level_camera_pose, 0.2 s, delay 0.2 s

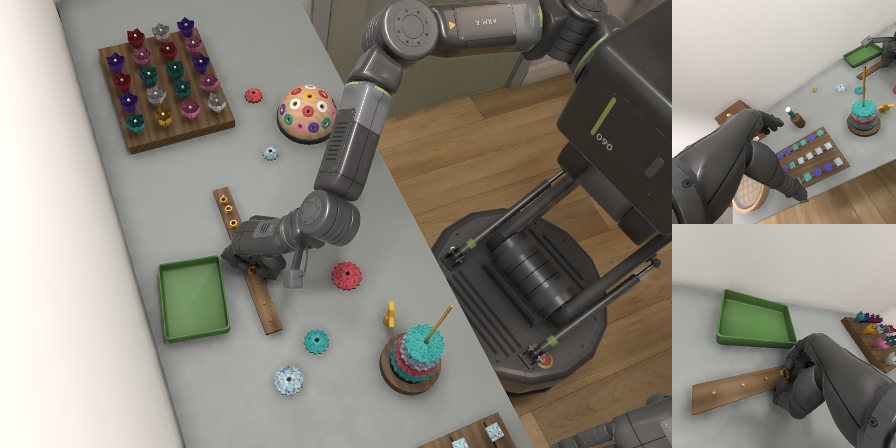R -53 975 425, -6 99 -13, -95 -2 30, 5, tips 17 32 106, 18 60 107, 6 43 72, -10 41 64, -21 39 58. L 364 685 117, -3 100 8, 92 0 39, 96, tips 15 12 123, 21 -106 124, 4 -106 125, -13 -107 122, -28 -104 102. Camera 978, 8 88 47, 100 -9 0
R487744356494599487405498530005t500500500i500500500m500500500r500500500l500500500 L591671279497600508592500539096t500500500i500500500m500500500r500500500l500500500

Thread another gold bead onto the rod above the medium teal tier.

R488734355494599488404498529002t501502500i501498500m500500497r499501497l500500498
